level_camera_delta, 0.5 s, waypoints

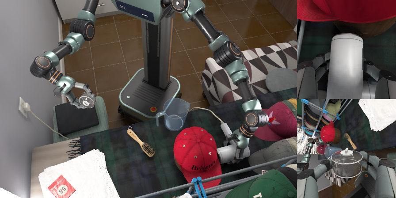R -290 865 598, 73 62 -30, -67 74 -10, 60, tips 0 -38 145, 12 39 146, -12 39 147. L 345 1079 422, -36 88 -32, -24 24 94, 61, tips 0 40 145, 12 -40 146, -12 -37 146. Camera 1828, -2 82 57, 100 2 0

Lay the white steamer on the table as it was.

R500500500500500500485t500542483i500464490m500463490 L500501500500500500523t500512500i500490500m500487500
